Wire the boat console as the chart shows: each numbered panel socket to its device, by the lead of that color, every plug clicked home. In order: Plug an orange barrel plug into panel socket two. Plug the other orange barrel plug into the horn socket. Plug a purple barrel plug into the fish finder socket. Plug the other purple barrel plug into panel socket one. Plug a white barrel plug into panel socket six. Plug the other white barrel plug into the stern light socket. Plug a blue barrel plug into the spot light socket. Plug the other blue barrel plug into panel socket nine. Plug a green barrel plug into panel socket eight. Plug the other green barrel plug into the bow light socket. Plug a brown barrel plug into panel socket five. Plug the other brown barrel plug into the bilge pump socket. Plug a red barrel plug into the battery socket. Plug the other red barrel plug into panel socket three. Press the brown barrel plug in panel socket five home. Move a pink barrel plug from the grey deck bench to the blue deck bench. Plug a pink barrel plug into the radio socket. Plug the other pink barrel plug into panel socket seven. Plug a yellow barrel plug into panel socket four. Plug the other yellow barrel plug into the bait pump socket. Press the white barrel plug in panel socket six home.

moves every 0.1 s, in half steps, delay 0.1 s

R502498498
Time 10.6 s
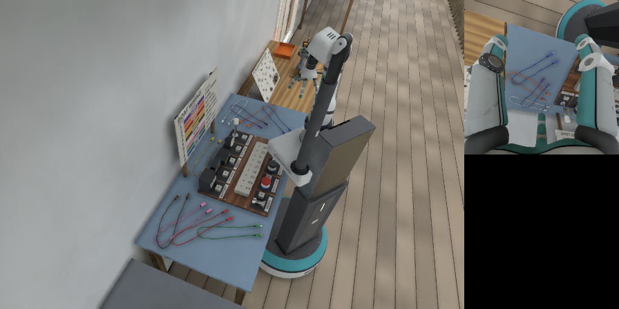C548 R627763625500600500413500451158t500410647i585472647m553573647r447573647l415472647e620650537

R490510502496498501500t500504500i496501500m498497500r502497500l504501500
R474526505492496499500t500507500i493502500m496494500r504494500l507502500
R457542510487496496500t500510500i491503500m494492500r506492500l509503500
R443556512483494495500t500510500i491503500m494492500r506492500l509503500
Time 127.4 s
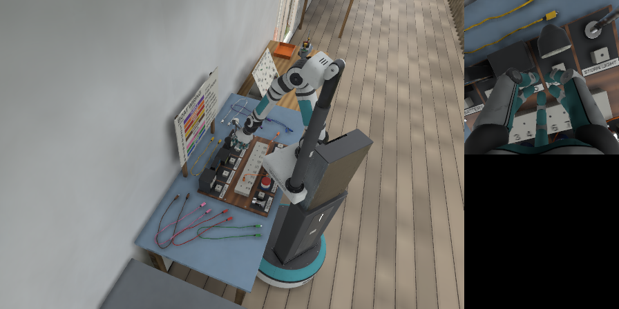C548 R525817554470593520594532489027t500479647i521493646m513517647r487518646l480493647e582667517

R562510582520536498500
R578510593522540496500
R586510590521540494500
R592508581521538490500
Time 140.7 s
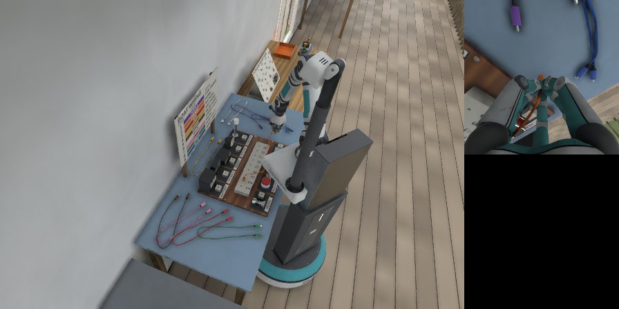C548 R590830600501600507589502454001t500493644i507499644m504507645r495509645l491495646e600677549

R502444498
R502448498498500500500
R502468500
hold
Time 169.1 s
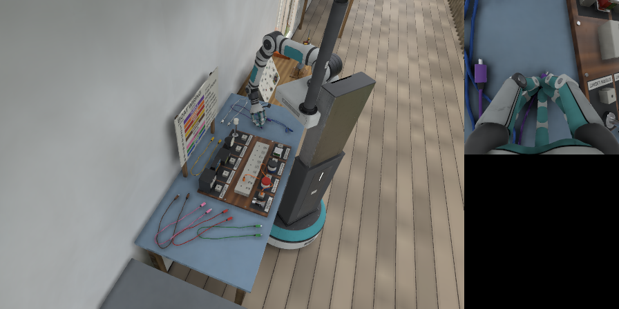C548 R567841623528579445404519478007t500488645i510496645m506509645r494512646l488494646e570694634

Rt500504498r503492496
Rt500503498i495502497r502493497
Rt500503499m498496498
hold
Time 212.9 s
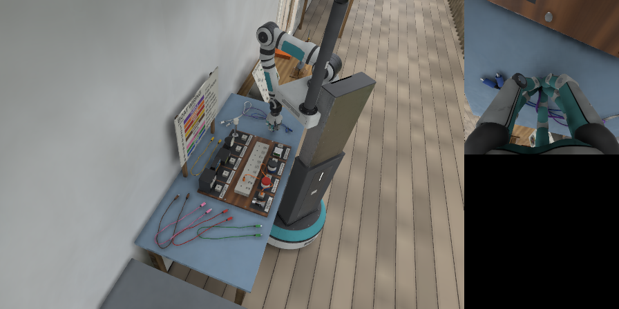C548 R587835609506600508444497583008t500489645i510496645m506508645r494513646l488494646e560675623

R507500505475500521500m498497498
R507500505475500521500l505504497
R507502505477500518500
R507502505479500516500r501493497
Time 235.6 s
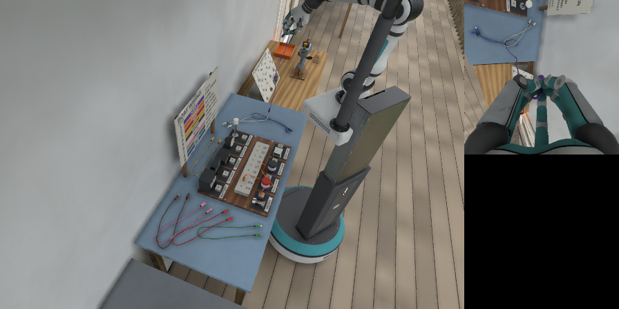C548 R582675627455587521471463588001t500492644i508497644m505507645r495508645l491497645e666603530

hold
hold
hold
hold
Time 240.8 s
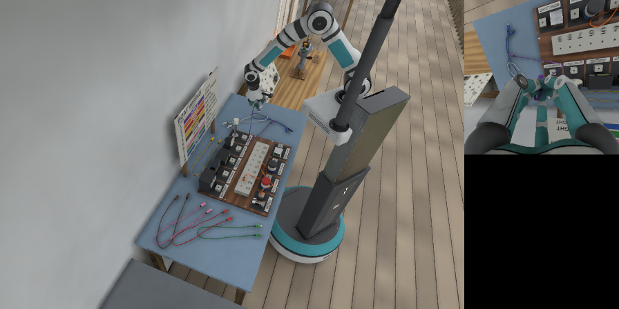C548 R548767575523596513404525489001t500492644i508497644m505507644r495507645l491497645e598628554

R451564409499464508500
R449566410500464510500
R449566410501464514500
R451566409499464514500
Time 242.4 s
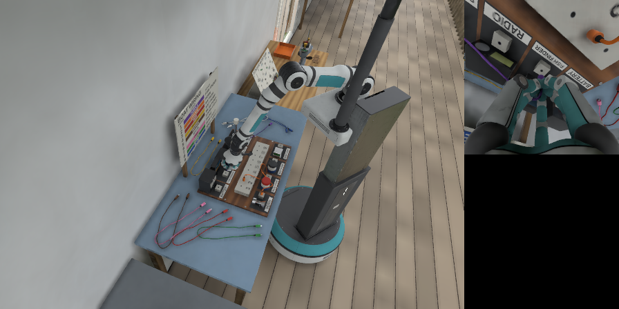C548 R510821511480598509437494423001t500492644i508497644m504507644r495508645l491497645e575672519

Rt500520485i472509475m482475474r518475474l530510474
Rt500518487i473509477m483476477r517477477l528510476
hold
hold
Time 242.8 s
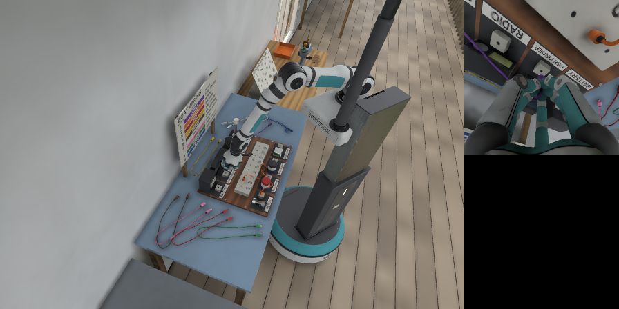C548 R510821511479597508437493423001t500492644i508497644m504507645r495508645l491497645e575673519

R500496500
R498496500
R500496500
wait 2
R502506500
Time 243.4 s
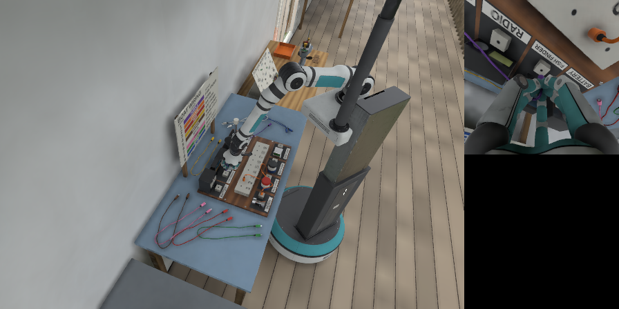C548 R510821511479597508437493423001t500492644i508497644m504507645r495508645l491497645e575672519

R500514502
R500516502
R500514502
R500512500
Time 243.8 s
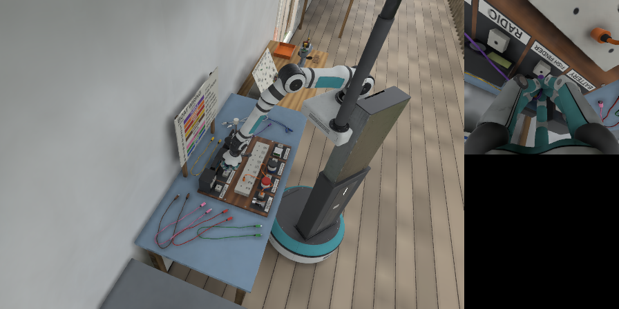C548 R509823511479597508437493423001t500492644i508497644m504507645r495508645l491497645e574675519

R498508500
R500506502
R500506502
R500506500
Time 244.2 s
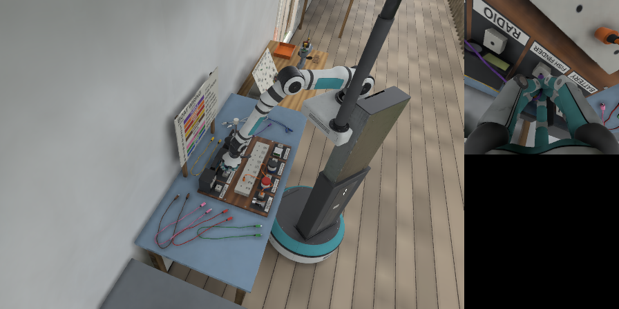C548 R509826511479598508437493423001t500492644i508497644m504507645r495508645l491497645e574678520

R500506502
R493506507t500521484i470510473m481474472r519474472l531511472
R488506510t500524481i467511468m479471467r520471467l534512467
R490512510t500527478i464512463m478469462r522469463l537513462
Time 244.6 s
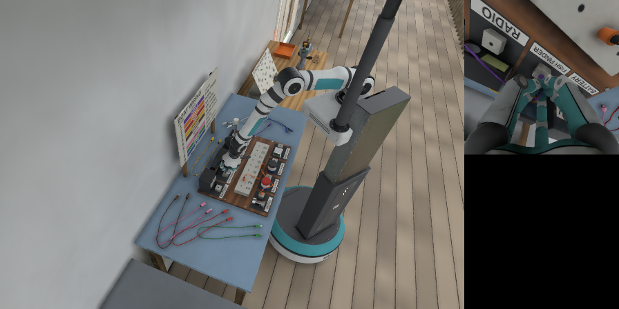C548 R508827512479598508437493423001t500492644i508497644m504507644r495508645l491497645e574679520

R493520507
R495522507t500526478
R497522507
R497516507
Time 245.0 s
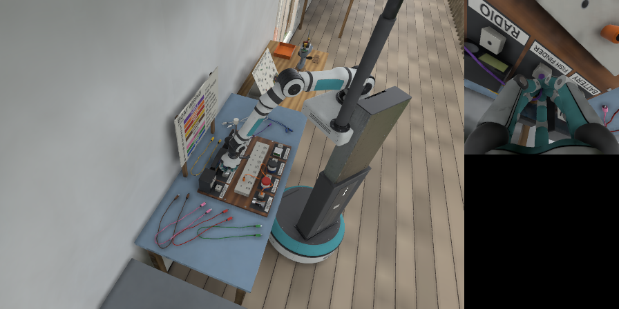C548 R508828512480598508437493423001t500492644i509498644m505507644r495508645l491496645e573681520

R497514507
R499504506
R499496506
R497494507
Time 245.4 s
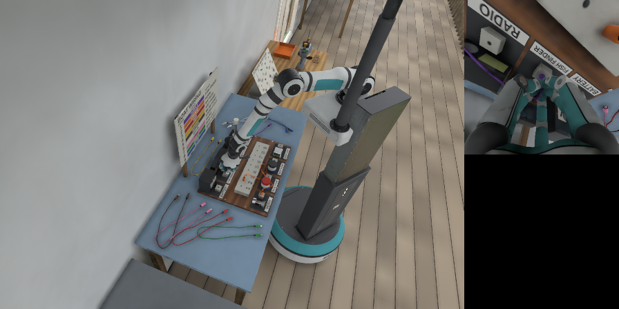C548 R508828512480598508437493423001t500492644i509498644m505507645r495508644l492496645e573681520

hold
hold
R498500502
R500506500i464511463m478469463l536513463
R500504500t500518486i472508475m483476475r516477475l527510475
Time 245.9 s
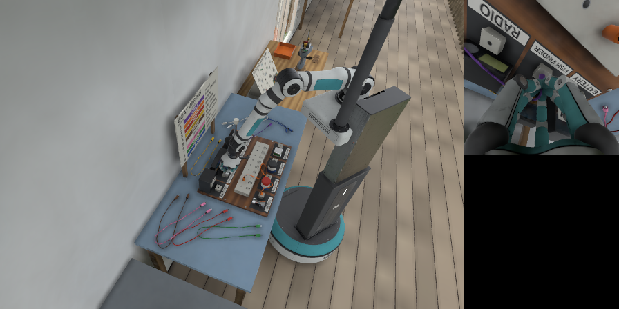C548 R508828512480598508437493423001t500492644i509498645m505507645r495508644l492496645e573681520

R500502502t500501497i493502493m496494493r504494493l507503493
R500498502t500488502i510496501m507509501r494508501l490498501
R500496502t500486504i513496503m509511503r492510503l487497503
R502492502t500487504i514495504m509512504r491511504l486497503
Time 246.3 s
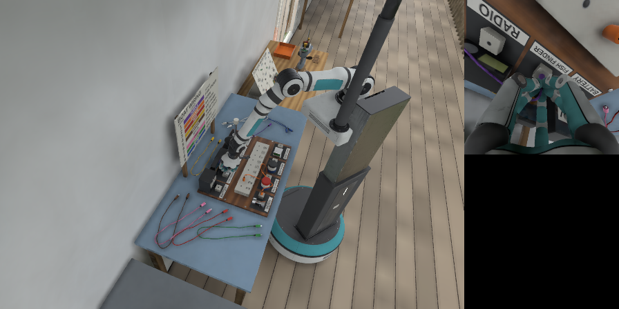C548 R507829512480598508437493423005t500489643i510497643m506508643r494509643l490496644e573681520

R502492502t500495501i506498502m504506502r496506502l493498502
R502490500t500499500m501501501r499502501l499499501
R502488500t500501500m499499500l501500500
R502480502t500501500i499500500r500499500
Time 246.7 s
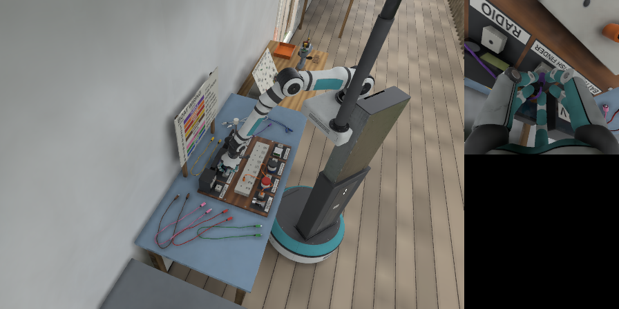C548 R507827512479597508437493423029t500477647i521493647m513518647r487518647l478493647e574680520

R502472502
R502462500
R504454501498504500500
R511448514492518501500l500501500
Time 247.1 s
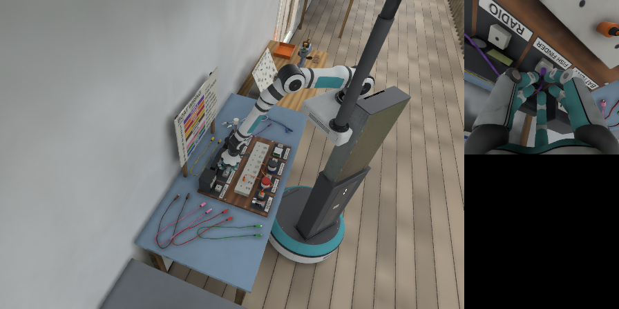C548 R507822512479597508437493423028t500478647i521493647m513517647r487518647l480493647e574674520

R520450529486534503500
R525460538482544503500
R530472541482548501500
R530480543484548501500
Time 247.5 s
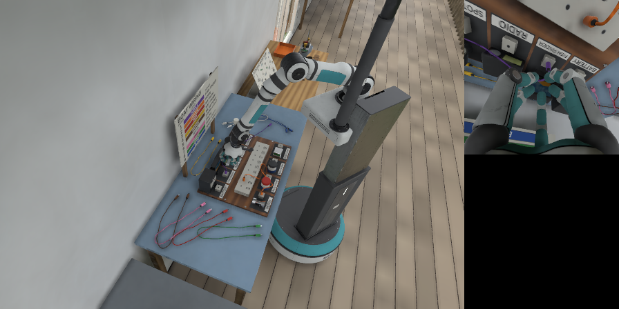C548 R511812517479598504421485440027t500478647i520493647m513517647r487518647l479494647e576663525

R528484542484548503500
R530486539484548503500
R530486539484550503500
R527486538486550503500
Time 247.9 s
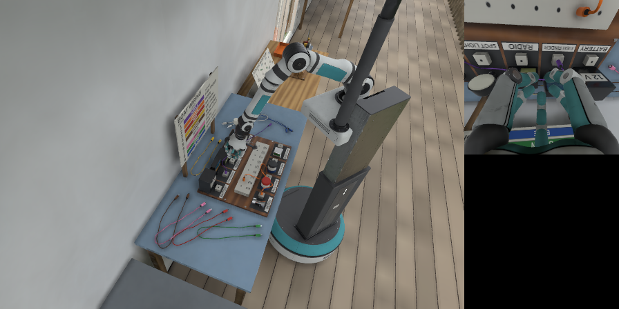C548 R517808526478598500406478475027t500478647i520493647m513517647r487518647l479494647e578656532

R527486538487550504500
R527486538489550504500
R527488536489546504500
R519490527491536504500
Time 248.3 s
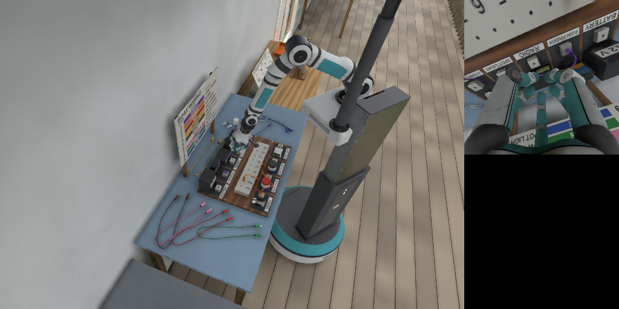C548 R522805535475597499404475515027t500478647i520493647m513517647r487518647l479494647e580651537

R513492518494526503500
R513492516494522503500
R513494518496520503500
R516494519496524503500
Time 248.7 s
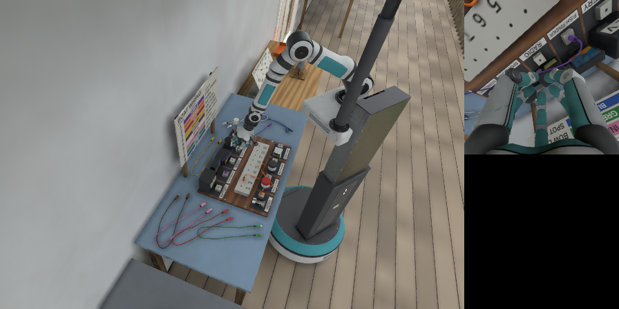C548 R525803540472596500412474540027t500478647i520493647m513517647r487518647l479494647e581648541

R521490527495536505500
R527488534493546505500
R527488536493550505500
R526490532495544505500
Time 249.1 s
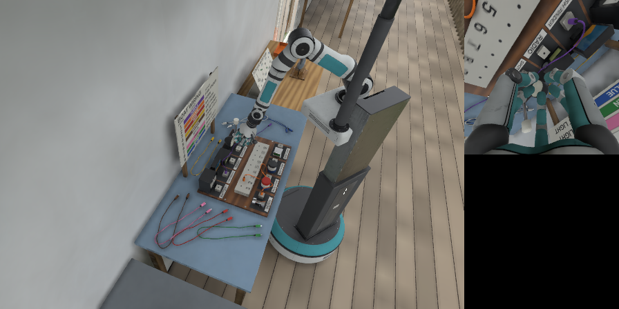C548 R529802545469595503425474561027t500478647i520493647m513517647r487518647l479494647e582646542

R517494517499526504500
hold
hold
hold
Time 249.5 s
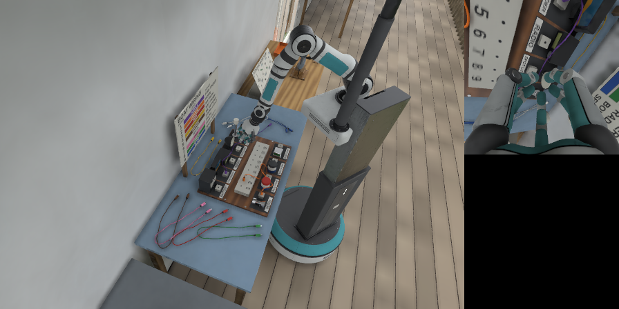C548 R531800549468594508441474576027t500478647i520493647m513517647r487518647l479494647e583644543

hold
hold
R506500499
hold
hold
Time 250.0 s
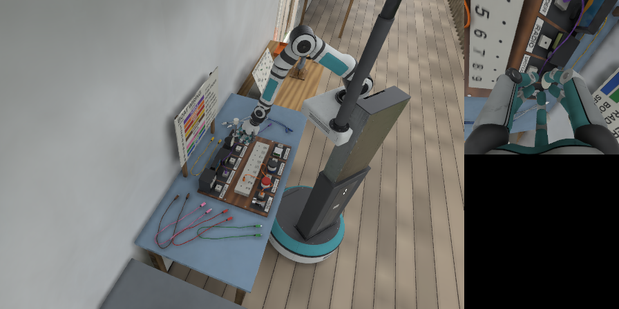C548 R532801549468594508441474576027t500478647i520493647m513517647r487518647l479494647e583644543

R513494516497522505500
R524488530495544507500
R527486536498550509500
R529488535498550509500
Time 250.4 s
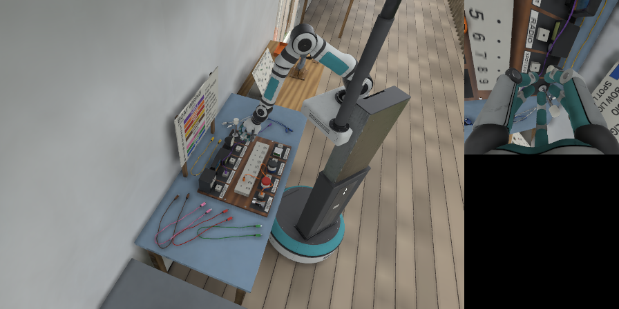C548 R535799554467593514464474589027t500478647i520493647m513517647r487518647l479494647e585642544

R527488536498552511500
R527486536500552510500
R528488533502550510500
R528488533502550512500
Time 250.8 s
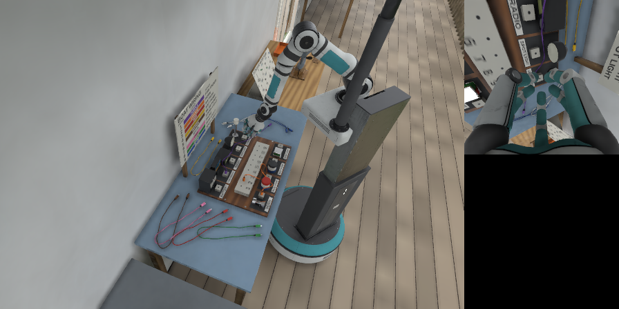C548 R540796562467591524498473596027t500478647i520493647m513517647r487518647l479494647e586641545

R527488534502550512500
R527486536504550511500
R527486536504550513500
R527486534504550513500
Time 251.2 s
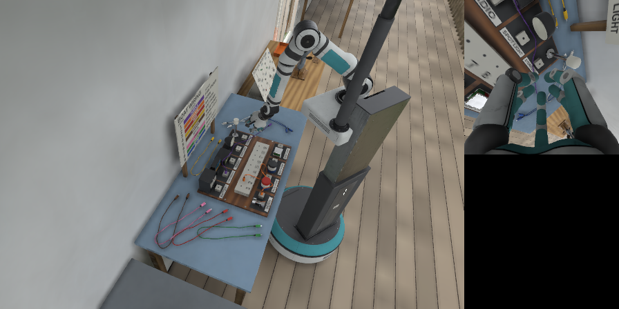C548 R546794571472587540541474587027t500478647i520493647m513517647r487518647l479494647e587639545

R527488534506550513500
R527488534508550513500
R527488536508550513500
R525486536509548515500
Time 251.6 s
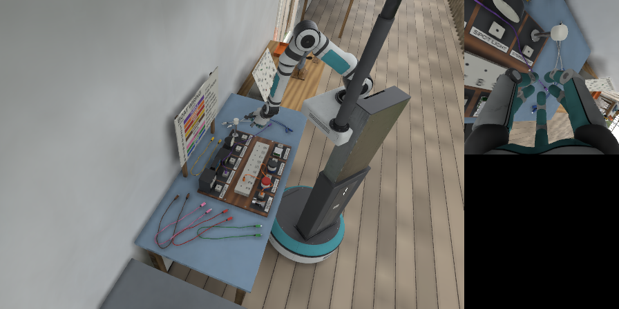C548 R552791579481583553573476564027t500478647i520493647m513517647r487518647l479494647e587640545

R525486536509548515500
R525486536509550515500
R525488536509550515500
R525488534509548515500
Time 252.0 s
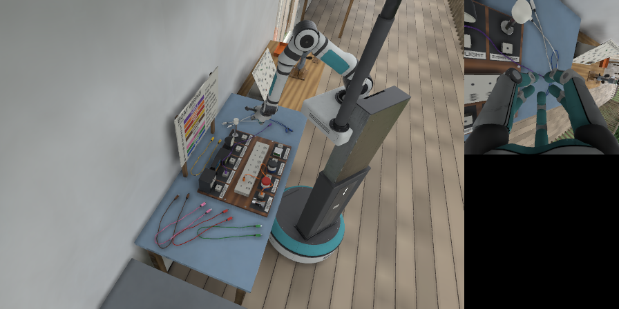C548 R556788587492578562592482535027t500478647i520493647m513517647r487518647l479494647e586640546

R527486536511548514500
R525486536511548514500
R525488536511548514500
R525486536511550514500
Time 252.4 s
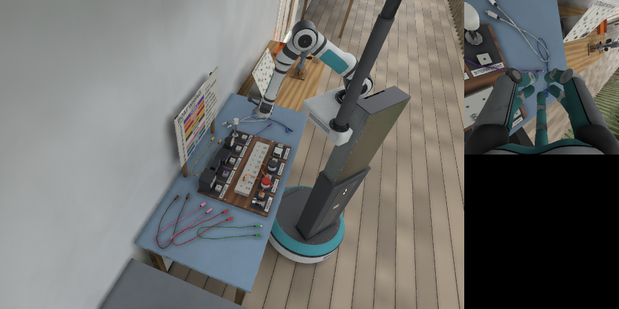C548 R562786595507574567600492498027t500478647i520493647m513517647r487518647l479494647e586641549

R525486536511548514500
R525486538511548514500
R527486538511548514500
R525486538511550514500
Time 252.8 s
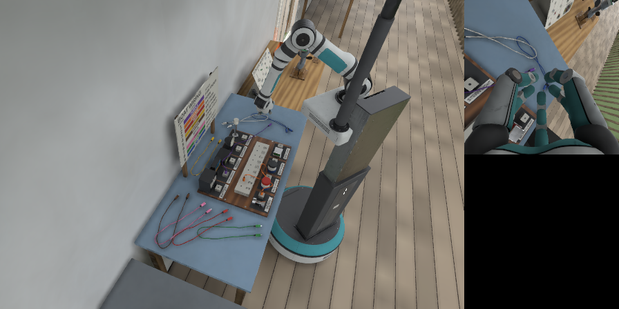C548 R567783603525570567592504461027t500478647i520493647m513517647r487518647l479494647e586643554

R526486540508550513500
R528486540508548513500
R528484542510548512500
R528484540510546512500
